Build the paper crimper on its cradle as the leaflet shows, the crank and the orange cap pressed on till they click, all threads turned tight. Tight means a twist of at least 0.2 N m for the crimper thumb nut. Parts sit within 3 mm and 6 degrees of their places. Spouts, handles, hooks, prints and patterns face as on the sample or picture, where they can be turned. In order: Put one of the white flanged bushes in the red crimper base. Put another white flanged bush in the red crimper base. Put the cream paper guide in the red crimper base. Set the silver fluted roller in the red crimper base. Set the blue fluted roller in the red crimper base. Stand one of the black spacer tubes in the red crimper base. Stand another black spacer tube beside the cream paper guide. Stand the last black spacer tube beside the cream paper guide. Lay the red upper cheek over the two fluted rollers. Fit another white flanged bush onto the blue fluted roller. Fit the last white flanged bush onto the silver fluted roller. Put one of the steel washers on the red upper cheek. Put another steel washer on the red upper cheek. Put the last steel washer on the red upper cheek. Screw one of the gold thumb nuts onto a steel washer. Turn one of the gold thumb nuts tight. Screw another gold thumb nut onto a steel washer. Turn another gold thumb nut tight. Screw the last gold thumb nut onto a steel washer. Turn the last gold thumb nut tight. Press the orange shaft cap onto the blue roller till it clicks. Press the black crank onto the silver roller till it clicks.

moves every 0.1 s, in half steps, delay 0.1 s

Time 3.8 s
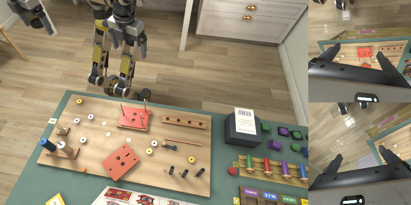C558 R390615411500600500589500454110e344573464 L479622385500600500588500453110e533577432

hold
B500500502
B500500508
B500500516
B500500524
L502500500 B500500531
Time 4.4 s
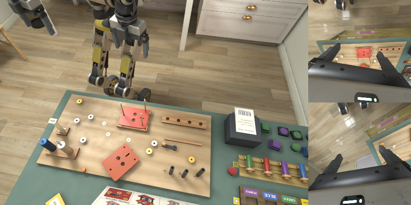C558 R393615409500600500590500456110e345573461 L483622386500600500590500456110e536577436

B500500538
R502500500 B500500545
B500500552
R502500499 L502500501 B500500559
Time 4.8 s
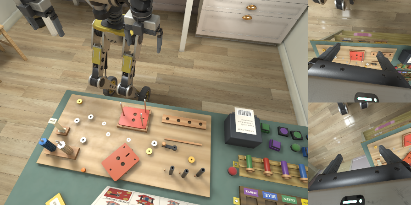C558 R402615406500600500594500466110e349573453 L495622392500600500594500466110e542577446

B500500564
B500500569
B500500573
B500500577
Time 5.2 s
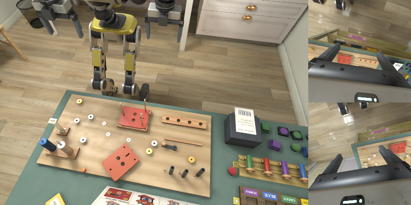C558 R421615401500600500599500484110e360573438 L514622405500600500599500484110e551577467

B500500580
B500500582
B500500584
B500500585
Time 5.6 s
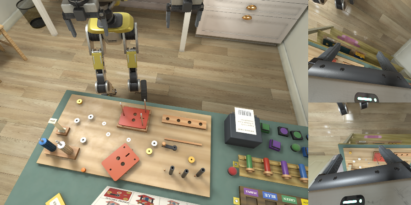C558 R445615401500600500600500508110e378573422 L535622427500600500600500507110e555577495

B500500585
B500500584
B500500582
B500500580
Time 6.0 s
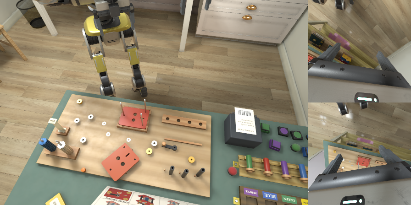C558 R473615408500600500594500535110e405573409 L552622458500600500594500535110e551577533

B500500577
B500500574
B500500570
B500500565
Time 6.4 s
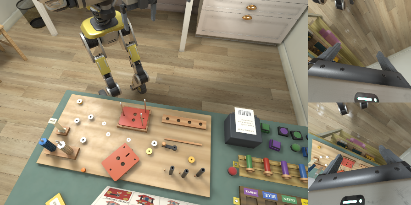C558 R491615418500600500585500553110e421573405 L558622483500600500585500553110e544577553

B500500559
B500500553
B500500546
B500500539
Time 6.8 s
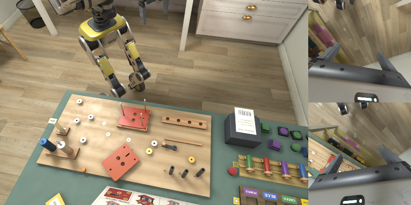C558 R505615430500600500574500568110e439573404 L559622505500600500574500568110e533577572

L500500498 B500500532
R498500498 B500500525
B500500517
L500500498 B500500509
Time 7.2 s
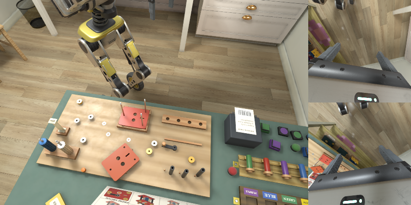C558 R512615437500600500566500575110e448573405 L558622518500600500566500575110e526577581

B502500503
B510500500
B521500500
B533500500
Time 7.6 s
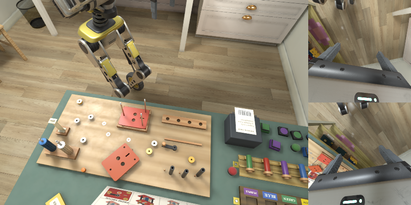C558 R513615438500600500565500576110e451573404 L559622519500600500565500576110e525577582

B542500500
B551500500
B557500501
B563500501
